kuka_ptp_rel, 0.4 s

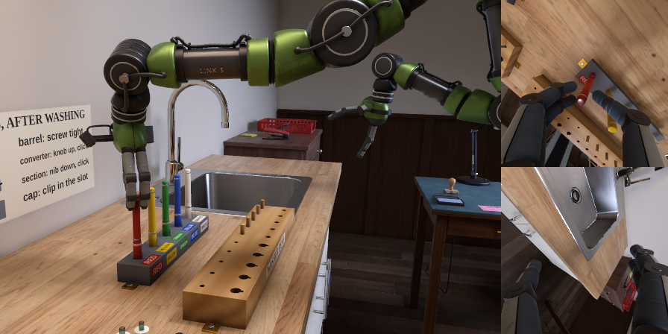R joints 20 -22 137 0 -109 2, 392 -338 202, 67 -27 -70, 64 -26 72, 126, tips 0 -75 146, 12 74 147, -12 74 147. L joints 15 48 40 25 -76 113, 714 368 146, -15 16 -98, 64 -74 -22, 23, tips 0 20 145, 12 -19 146, -12 -19 146. Torso joints 830. Base. Camera 306 1034 365, 27 -94 -20, -96 -28 2

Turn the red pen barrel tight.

R: PTP_REL {A1 0.04, A2 -0.08, A3 0.09, A4 0.01, A5 0.01, A6 -0.04}
L: PTP_REL {A1 -0.71, A2 0.68, A3 -1.20, A4 -14.00, A5 7.82, A6 36.61}
